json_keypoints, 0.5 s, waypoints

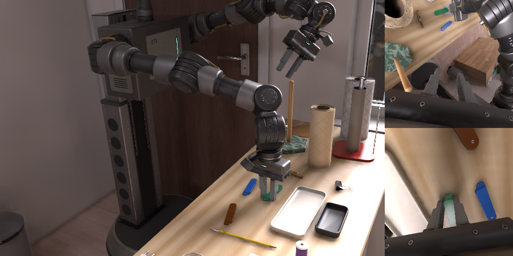R 697 -286 793, 0 0 -100, -99 12 0, 20. L 628 -8 1085, -34 -54 -77, -51 -58 64, 34. Camera 1062 -1145 1409, -54 75 -39, 83 56 -7
{"right": {"points": [696.6, -285.8, 912.8, 716.9, -288.4, 792.8, 677.0, -283.5, 792.7]}, "left": {"points": [669.4, 57.3, 1176.9, 614.8, -23.4, 1101.9, 642.1, 7.8, 1067.7]}}

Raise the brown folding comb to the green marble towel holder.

{"right": {"points": [696.3, -288.2, 928.7, 724.1, -291.6, 808.7, 668.8, -285.3, 808.6]}, "left": {"points": [669.1, 57.2, 1177.0, 614.5, -23.5, 1102.0, 641.9, 7.6, 1067.8]}}
